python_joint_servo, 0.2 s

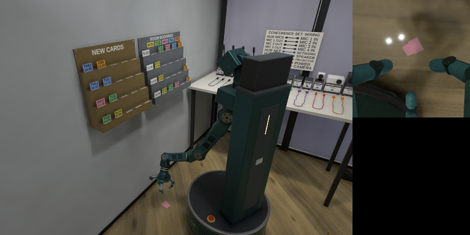R joints -40 21 52 41 -80 76, 331 304 180, 0 0 -100, 70 -71 0, 62, tips 0 -40 146, 34 20 147, -34 20 147. Torso joints 194. Base. Camera -721 769 1367, 78 -42 -46, -48 -88 -1
arm.servo_j([-0.702, 0.360, 0.914, 0.710, -1.392, 1.319])
arm.gripper.move(0.062)
arm.move_thumb(0.000, -0.040, 0.146)
arm.move_index(0.034, 0.020, 0.147)
arm.move_middle(-0.034, 0.020, 0.147)
torso.move(0.194)
base.move(0.000, 0.000, 0.000)

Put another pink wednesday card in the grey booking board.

arm.servo_j([-0.702, 0.357, 0.921, 0.709, -1.395, 1.323])
arm.gripper.move(0.063)
arm.move_thumb(0.000, -0.040, 0.147)
base.move(0.034, 0.000, 0.000)
